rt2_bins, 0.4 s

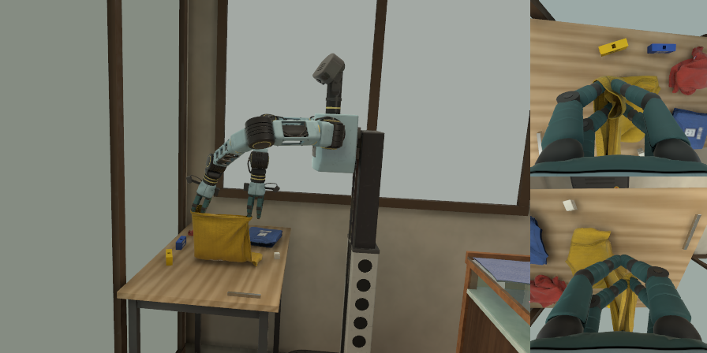R 350 135 1035, 6 0 -100, 1 100 0, 0, tips 19 -2 131, 19 7 133, -19 20 132, -19 6 127. L 578 135 1035, 35 -17 -92, -1 -98 17, 0, tips 19 -3 129, 19 -18 132, -19 -8 132, -19 7 128. Base. Camera 169 1730 1450, 9 -98 -16, -99 -10 4

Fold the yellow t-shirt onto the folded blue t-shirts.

0 128 114 128 128 128 125 255 128 128 128 128 128 128 128 128 128 128 128 128 128 112 128 128 128 126 255 128 128 128 128 128 128 128 128 128 128 128 128 129 138 130
